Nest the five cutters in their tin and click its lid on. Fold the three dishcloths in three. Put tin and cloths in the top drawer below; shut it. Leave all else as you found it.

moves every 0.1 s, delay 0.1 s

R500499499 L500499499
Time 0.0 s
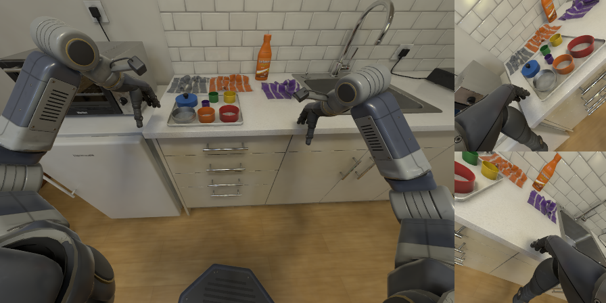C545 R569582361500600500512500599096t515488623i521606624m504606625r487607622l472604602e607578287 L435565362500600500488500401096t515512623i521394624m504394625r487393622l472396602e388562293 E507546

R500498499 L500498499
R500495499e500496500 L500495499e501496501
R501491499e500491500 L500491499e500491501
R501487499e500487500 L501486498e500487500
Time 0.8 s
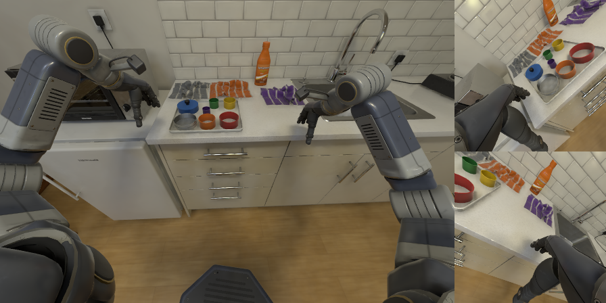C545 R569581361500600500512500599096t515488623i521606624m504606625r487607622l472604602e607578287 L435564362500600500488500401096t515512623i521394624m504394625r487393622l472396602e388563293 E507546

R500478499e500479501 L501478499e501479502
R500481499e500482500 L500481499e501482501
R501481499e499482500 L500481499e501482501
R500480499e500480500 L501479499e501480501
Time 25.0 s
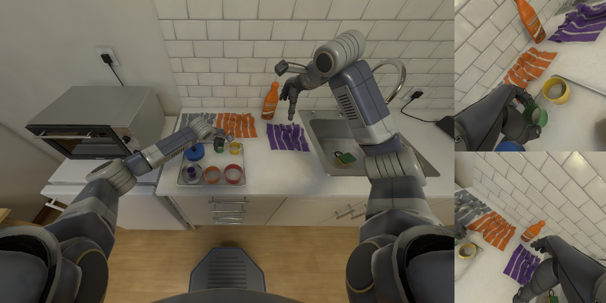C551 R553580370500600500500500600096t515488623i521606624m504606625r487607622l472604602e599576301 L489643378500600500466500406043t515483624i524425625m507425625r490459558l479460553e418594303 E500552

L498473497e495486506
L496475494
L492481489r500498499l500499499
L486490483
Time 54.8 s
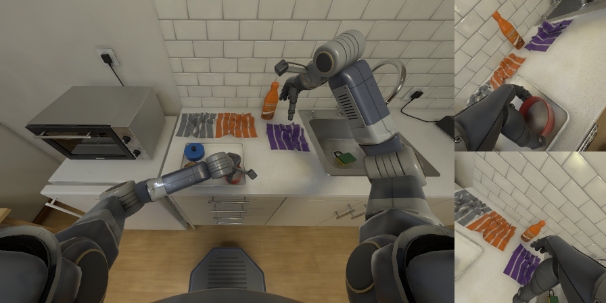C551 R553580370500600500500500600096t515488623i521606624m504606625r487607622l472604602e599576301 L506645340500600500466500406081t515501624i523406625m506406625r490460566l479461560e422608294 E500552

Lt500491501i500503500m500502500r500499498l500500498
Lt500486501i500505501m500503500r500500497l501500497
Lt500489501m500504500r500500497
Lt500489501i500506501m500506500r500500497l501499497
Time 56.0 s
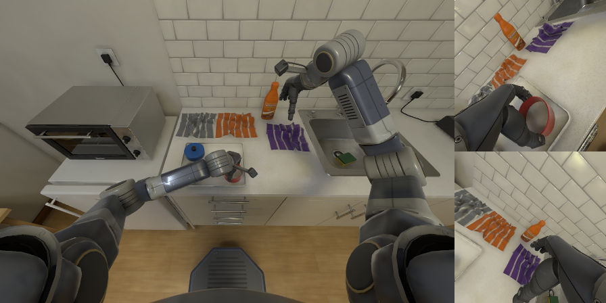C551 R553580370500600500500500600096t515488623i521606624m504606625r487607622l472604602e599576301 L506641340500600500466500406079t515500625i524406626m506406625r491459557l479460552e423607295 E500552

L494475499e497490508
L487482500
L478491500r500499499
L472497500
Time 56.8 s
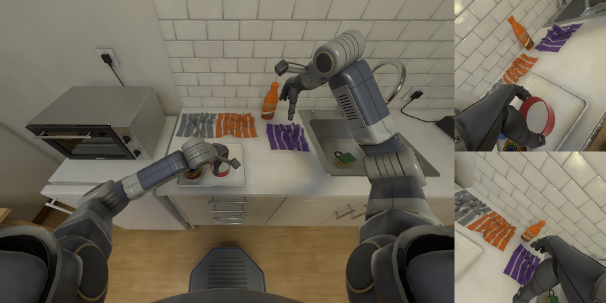C551 R553580370500600500500500600096t515488623i521606624m504606625r487607622l472604602e599576301 L493630341500600500466500406079t515500625i524407625m506406625r490458556l478459551e411604290 E500552

L470500500e481501480
L470500500e481500480
L470499500e482499480
L471499499e484498480
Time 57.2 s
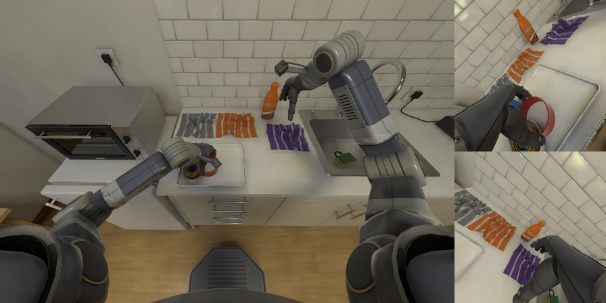C551 R553580370500600500500500600096t515488623i521606624m504606625r487607622l472604602e599576301 L477631341500600500466500406079t515500625i524407625m506406625r490458556l478459551e402605281 E500552

L471500500e485498480
L471501500e486498480
L474502500
L481505500
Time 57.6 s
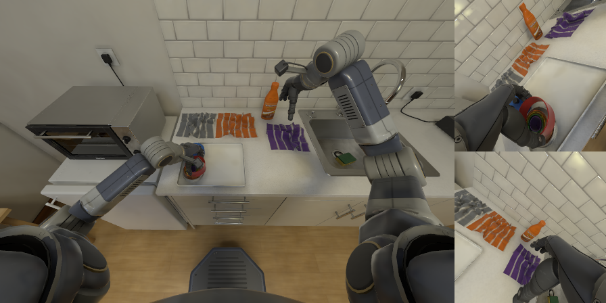C551 R553580370500600500500500600096t515488623i521606624m504606625r487607622l472604602e599576301 L464631341500600500466500406079t515500625i524407625m506406625r490458556l478459551e395604272 E500552

L490508499
L497507499
hold
L500500499
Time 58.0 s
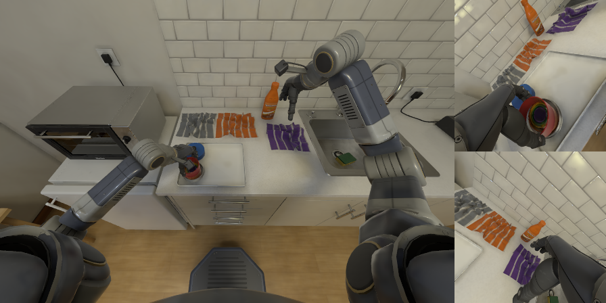C551 R553580370500600500500500600096t515488623i521606624m504606625r487607622l472604602e599576301 L459634342500600500466500406079t515500625i524407625m506406625r490458556l478459551e394605266 E500552

hold
hold
L501500500
L502500501
L503502502t499489501r500499500
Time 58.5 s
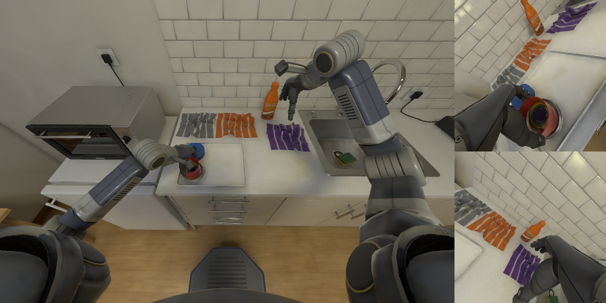C551 R553580370500600500500500600096t515488623i521606624m504606625r487607622l472604602e599576301 L459634342500600500466500406079t515500625i524407625m506406625r490458556l478459551e394605267 E500552

L502504502
L501507501
L501508500
L500508499
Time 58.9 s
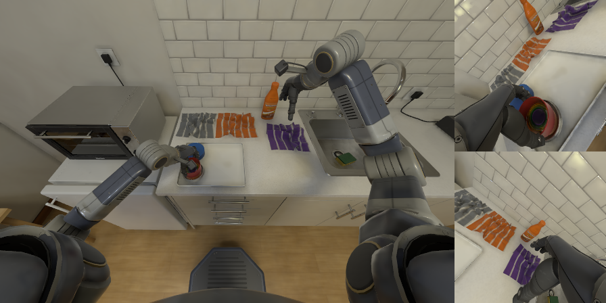C551 R553580370500600500500500600096t515488623i521606624m504606625r487607622l472604602e599576301 L460636343500600500466500406079t515500625i524407625m506406625r490457556l478459551e395606267 E500552

L500508498
L500508499
L500508499
L500508499
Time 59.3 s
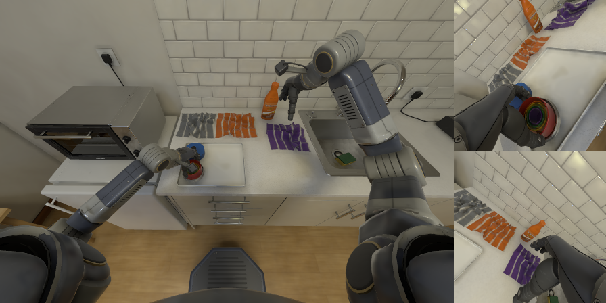C551 R553580370500600500500500600096t515488623i521606624m504606625r487607622l472604602e599576301 L460640343500600500466500406079t514500625i524407625m506406625r490457556l478459551e396607266 E500552

L500508499
L500506499t501489501
L500503499
L499501499
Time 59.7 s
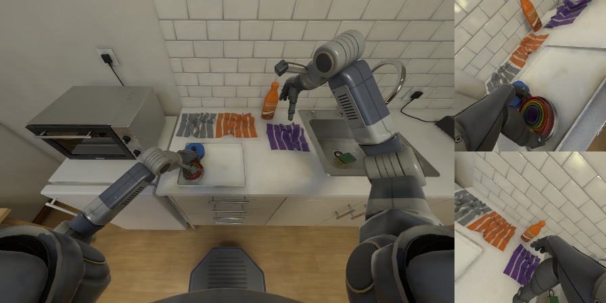C551 R553580370500600500500500600096t515488623i521606624m504606625r487607622l472604602e599576301 L460644343500600500466500406079t515500625i524407625m506406625r490457556l478459551e397609264 E500552

hold
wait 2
Lt500494500i500503500m500503500
Lt499500500i500501500m500501500
Lt500501500i500498500m500498500
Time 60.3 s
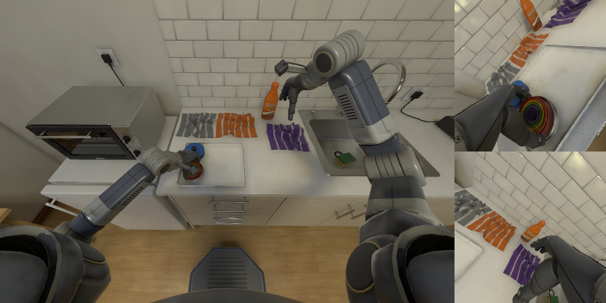C551 R553580370500600500500500600096t515488623i521606624m504606625r487607622l472604602e599576301 L460644343500600500466500406079t515500625i524407625m506406625r490457556l478459551e397609264 E500552

Lt500502500i500497500m500497500
Lt500503500i500496500m500496500
Lt500505500i500494500m500495500r500501502l500501501
Lt500503500r500500504l500501504
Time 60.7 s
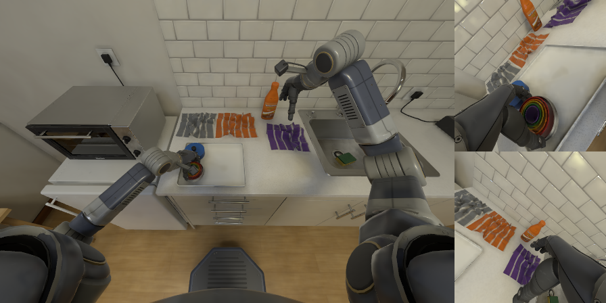C551 R553580370500600500500500600096t515488623i521606624m504606625r487607622l472604602e599576301 L460644343500600500466500406085t515503624i524404625m506403625r490457556l478459551e397609264 E500552

Lr500502506l500501503
Lm500499500r500501503l501502503
Lt500501500r500500502l501501504
Lr500500502l501501504
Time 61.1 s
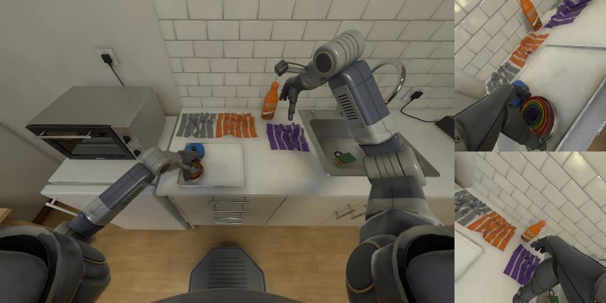C551 R553580370500600500500500600096t515488623i521606624m504606625r487607622l472604602e599576301 L460644343500600500466500406092t515506624i524399625m506400626r490459561l478460555e397609264 E500552

Ll500499503
Lr500500502l500500502
L500497499r500500502
L500492499
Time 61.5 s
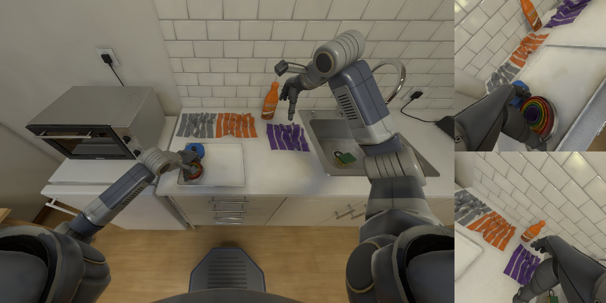C551 R553580370500600500500500600096t515488623i521606624m504606625r487607622l472604602e599576301 L460644343500600500466500406093t514508624i524399625m506400626r490459564l479461559e397609264 E500552

L500485499r500501501e496493508
L501479500r500501501e494490511
L500480504
L499485512
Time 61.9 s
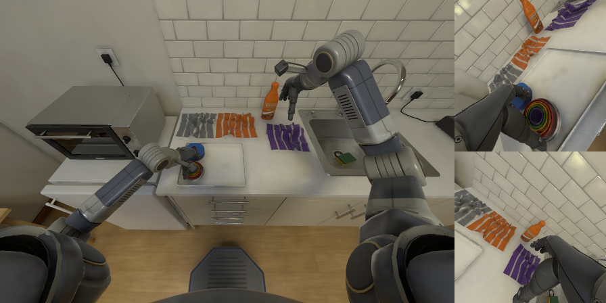C551 R553580370500600500500500600096t515488623i521606624m504606625r487607622l472604602e599576301 L460639343500600500466500406093t514508624i524399625m506400626r490459565l479461560e395606267 E500552

L499492519
L498497524
L498499526
L498499526
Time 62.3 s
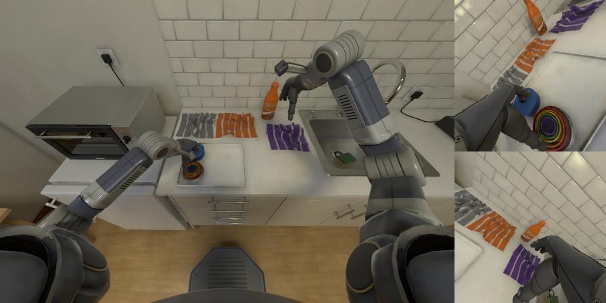C551 R553580370500600500500500600096t515488623i521606624m504606625r487607622l472604602e599576301 L459634352500600500466499406093t514508624i524399625m506400626r490460566l479461560e395603274 E500552

L498499526e503490519
L498499526
L498499525
L498501524
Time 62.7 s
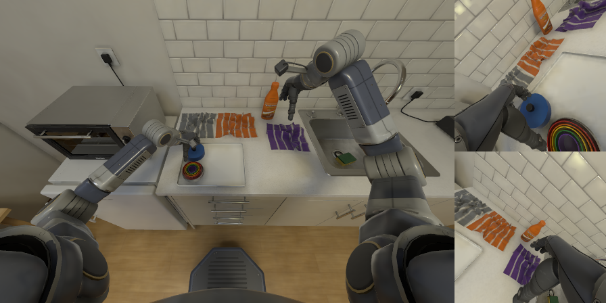C551 R553580370500600500500500600096t515488623i521606624m504606625r487607622l472604602e599576301 L458634364500600500466499406093t514508624i524399625m506400626r490460566l479461560e397598283 E500552

L498503519
L499505510
L499504503
hold
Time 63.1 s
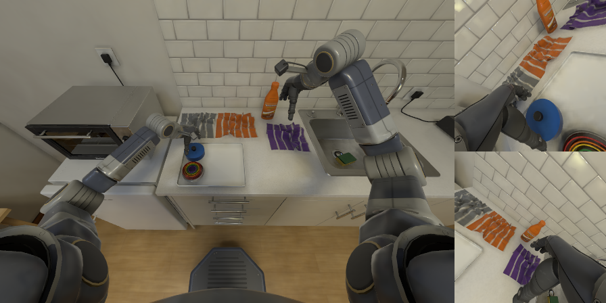C551 R553580370500600500500500600096t515488623i521606624m504606625r487607622l472604602e599576301 L458635372500600499466499406093t514508624i524399625m506400626r490460566l479461560e400597287 E500552

hold
hold
hold
L501500499t501492500i500509500m500508500
L501502499t501489500i500513500m500511500
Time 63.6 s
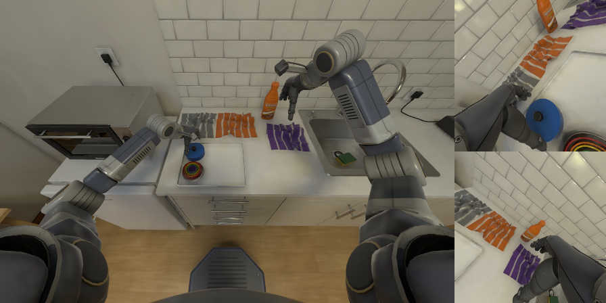C551 R553580370500600500500500600096t515488623i521606624m504606625r487607622l472604602e599576301 L458636373500600500466500406093t514508624i524399625m506400626r490460566l479461560e400597287 E500552

L500503499t500490500i500512500m500511500
L500504499t500491500i500512500m500512500
L500505499t500489500i500512500m500512500
L500505499t500490500i500511500m500512500
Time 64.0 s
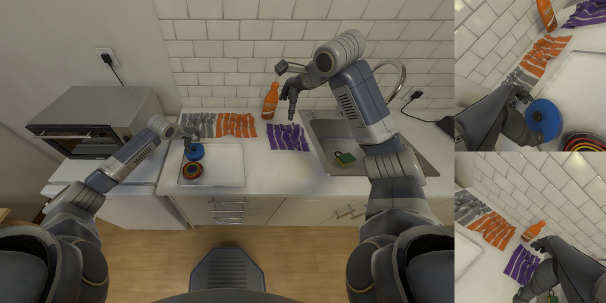C551 R553580370500600500500500600096t515488623i521606624m504606625r487607622l472604602e599576301 L458637373500600500466500406067t515495625i524414625m506413626r490460566l479461560e400598287 E500552

L500505499t500491500i500505500m500505500
L500505499t500502500i500501500
L499505499t500497499i500503499m500503499r500500499l500500499
L499505499i500502500m500503500r500500501l501500500
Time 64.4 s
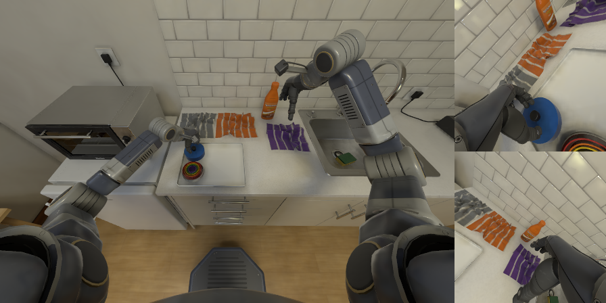C551 R553580370500600500500500600096t515488623i521606624m504606625r487607622l472604602e599576301 L458640373500600500466500406047t515485625i524424625m506423626r490460566l479461560e401599286 E500552

L500505499t500495500e500499501
L501504499t500498500m500501500r500500501
L500503499t500494500i500503500m500503499r500500498l500500499
L500502499t500498500i500499500m501500500r500500499l499500500
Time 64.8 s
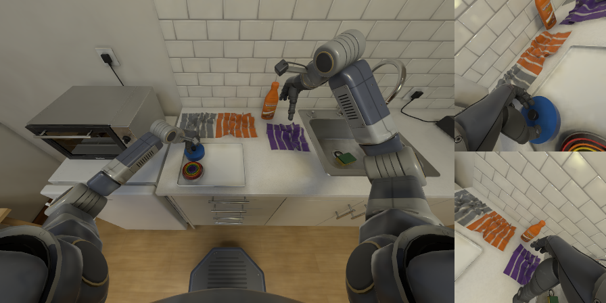C551 R553580370500600500500500600096t515488623i521606624m504606625r487607622l472604602e599576301 L458642373500600500466500406042t515482624i524426625m506426625r490460566l479461560e401599286 E500552

Li500499500m500499500
Lr500500501l500500501
Lt500501500
hold
Lt500496500i500504500m500504500
Lt500495500i500505500m500505500
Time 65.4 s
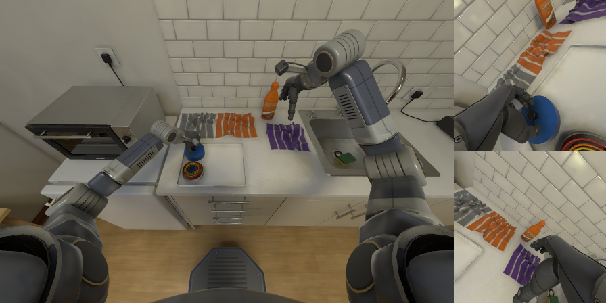C551 R553580370500600500500500600096t515488623i521606624m504606625r487607622l472604602e599576301 L458643373500600500466500406040t515480624i524426625m506426625r490460566l479461560e401599286 E500552

Li500505500
Lt500496500i500505500m500505500
Lt500496500i500505500m500505500
Lt500496500i500505500m500505500
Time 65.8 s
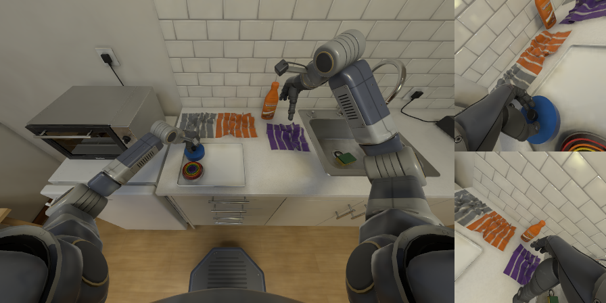C551 R553580370500600500500500600096t515488623i521606624m504606625r487607622l472604602e599576301 L458643373500600500466500406030t515476624i524431625m506430625r490460566l479461560e401599286 E500552

Lt500496500i500505500m500505500
Lt500496500i500505500m500505500
Lt500496500i500505500m500505500
Lt500496499i500502499m500501499l500500499
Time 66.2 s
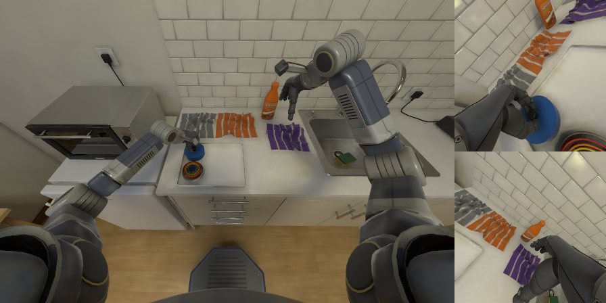C551 R553580370500600500500500600096t515488623i521606624m504606625r487607622l472604602e599576301 L458643373500600500466500406019t515471625i524437626m506437625r490460566l479461560e401599286 E500552

Lt501487496i499505498m500504498r500500498l500500498
Lt502480493i498508497m500507496r500500497l501500497
Lt502479493i498510497m500509496
Li498511496m499511495r500500497l501499497
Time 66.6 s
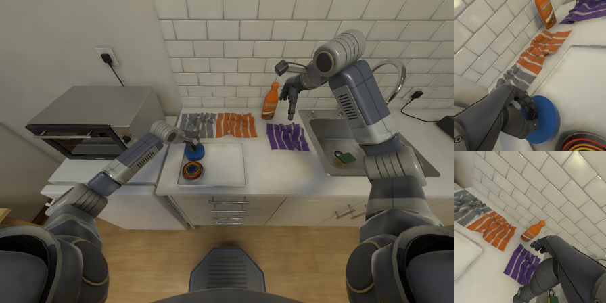C551 R553580370500600500500500600096t515488623i521606624m504606625r487607622l472604602e599576301 L458643373500600500466500406016t516469624i524438625m506438625r490460564l479461558e401599286 E500552

Lm499511496r500500497
Ll500500498
Lm500510496r500500497l500500498
hold
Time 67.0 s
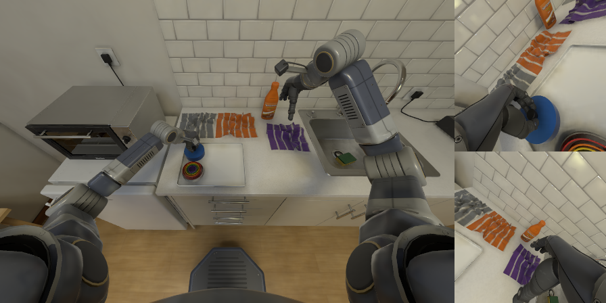C551 R553580370500600500500500600096t515488623i521606624m504606625r487607622l472604602e599576301 L458643373500600500466500406016t516469624i524439625m506439625r491460561l479460555e401599286 E500552

L500495498r500500497l500499498
L500490498
L500484499
L500479499t501479493r499499499l500499498
